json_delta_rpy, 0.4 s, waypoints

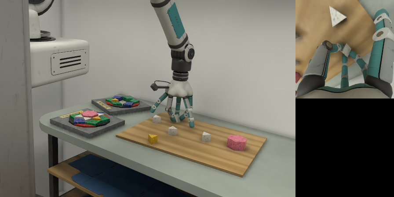R 652 -191 28, 0 0 -100, 93 -38 0, 24, tips 0 -20 146, 100 -32 139, 12 17 147, -11 15 146, -99 -32 140. Base. Camera -445 -509 416, 89 36 -27, 39 -92 7

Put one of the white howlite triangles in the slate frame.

{"arm": {"position": {"x": 0.0, "y": 0.0, "z": 10.0}, "rotation": {"roll": 0.0, "pitch": 0.1, "yaw": -4.8}, "grip": 0.06, "thumb": {"thumb_x": 0.0, "thumb_y": 5.5, "thumb_z": -2.9}, "index": {"index_x": -6.0, "index_y": 2.0, "index_z": 4.0}, "middle": {"middle_x": -3.2, "middle_y": -4.1, "middle_z": -2.0}, "ring": {"ring_x": 2.1, "ring_y": -3.7, "ring_z": -2.0}, "little": {"little_x": 6.4, "little_y": 2.1, "little_z": 3.3}}, "base": {"forward": 0.5, "left": 0.4, "turn_left": 0.0}}
